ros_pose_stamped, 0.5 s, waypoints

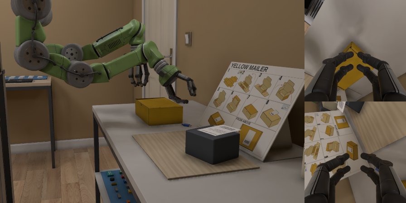R 640 -222 913, 50 -54 -68, -62 32 -72, 26, tips 18 -21 147, 18 21 147, -18 21 147, -18 -21 147. L 529 105 929, 7 -4 -100, 74 67 3, 8, tips 18 12 146, 18 -12 147, -18 -12 147, -18 12 146. Base. Camera 159 -1356 1123, 28 94 -18, 96 -28 0
right_pose: {position: {x: 0.6405, y: -0.2220, z: 0.9134}, orientation: {x: -0.432, y: 0.807, z: -0.388, w: 0.105}}
right_gripper: {position: 0.0262}
right_thumb: {thumb_x: 0.0184, thumb_y: -0.0212, thumb_z: 0.1466}
right_index: {index_x: 0.0184, index_y: 0.0210, index_z: 0.1468}
right_middle: {middle_x: -0.0184, middle_y: 0.0210, middle_z: 0.1468}
right_ring: {ring_x: -0.0184, ring_y: -0.0208, ring_z: 0.1469}
left_pose: {position: {x: 0.5289, y: 0.1046, z: 0.9290}, orientation: {x: 0.403, y: 0.914, z: -0.002, w: 0.041}}
left_gripper: {position: 0.0077}
left_thumb: {thumb_x: 0.0185, thumb_y: 0.0121, thumb_z: 0.1464}
left_index: {index_x: 0.0184, index_y: -0.0116, index_z: 0.1467}
left_middle: {middle_x: -0.0184, middle_y: -0.0120, middle_z: 0.1467}
left_ring: {ring_x: -0.0184, ring_y: 0.0118, ring_z: 0.1464}
base: {forward: 0.0000, left: 0.0000, turn_left: 0.000}

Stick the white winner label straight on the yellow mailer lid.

right_pose: {position: {x: 0.6506, y: -0.3651, z: 0.9180}, orientation: {x: -0.187, y: 0.797, z: -0.565, w: 0.099}}
right_gripper: {position: 0.0261}
right_thumb: {thumb_x: 0.0184, thumb_y: -0.0213, thumb_z: 0.1466}
right_index: {index_x: 0.0184, index_y: 0.0209, index_z: 0.1470}
right_middle: {middle_x: -0.0184, middle_y: 0.0208, middle_z: 0.1470}
right_ring: {ring_x: -0.0184, ring_y: -0.0205, ring_z: 0.1470}
left_pose: {position: {x: 0.5809, y: 0.1363, z: 0.9359}, orientation: {x: 0.652, y: 0.758, z: -0.002, w: 0.009}}
left_gripper: {position: 0.0082}
left_thumb: {thumb_x: 0.0184, thumb_y: 0.0123, thumb_z: 0.1465}
left_index: {index_x: 0.0184, index_y: -0.0119, index_z: 0.1468}
left_middle: {middle_x: -0.0184, middle_y: -0.0124, middle_z: 0.1466}
left_ring: {ring_x: -0.0184, ring_y: 0.0120, ring_z: 0.1468}
